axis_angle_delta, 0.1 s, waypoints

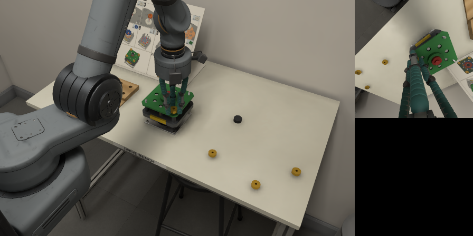R 502 -81 111, 0 0 -100, -9 100 0, 24. Base. Camera -147 -461 781, 63 36 -69, 49 -87 0

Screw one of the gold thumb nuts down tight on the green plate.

position: 0.1 0.0 -0.1; rotation: 0.02 -0.02 1.00 0.6; gripper: 3.5
base: 0.0 0.0 0.0
